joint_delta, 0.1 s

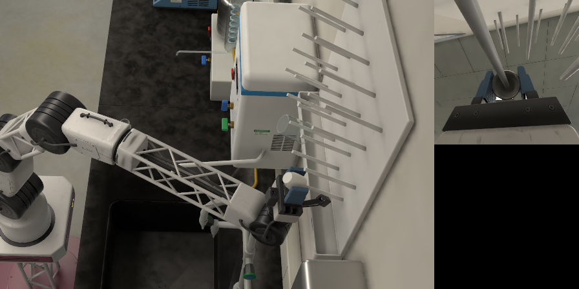R joints 27 10 24 60 -4 -86 27, 868 -410 893, 16 0 99, 0 100 0, 41. Camera 620 -1135 2052, 5 58 -82, 100 0 6

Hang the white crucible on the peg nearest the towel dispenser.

R497508503497500493497490
